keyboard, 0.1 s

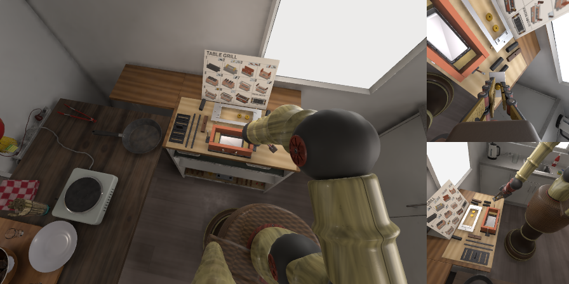R 258 857 412, 41 84 35, 63 -54 56, 12. Base. Camera 1046, 0 91 41, 100 0 0

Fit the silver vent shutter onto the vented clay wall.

> a16 f2 s6 i4 q3 l3 x12
